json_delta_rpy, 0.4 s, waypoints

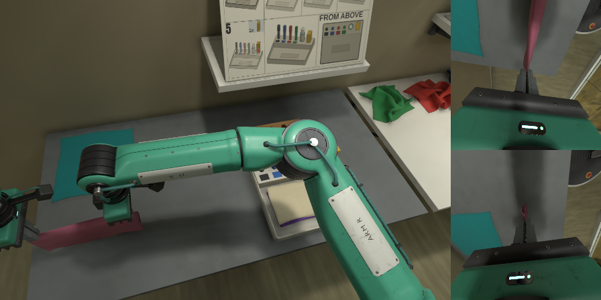R 505 212 963, -1 1 -100, -100 1 1, 3. L 505 423 962, -1 0 -100, -100 1 1, 3. Base. Camera 217 88 1601, 53 -20 -82, -27 -96 6

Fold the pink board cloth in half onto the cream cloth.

{"right": {"position": {"x": -7.6, "y": -78.0, "z": 25.7}, "rotation": {"roll": 0.0, "pitch": 0.3, "yaw": -0.1}}, "left": {"position": {"x": -7.2, "y": -77.3, "z": 25.8}, "rotation": {"roll": 0.4, "pitch": 0.1, "yaw": -0.5}, "grip": 0.00}, "base": {"forward": 0.1, "left": 0.0, "turn_left": 0.0}}
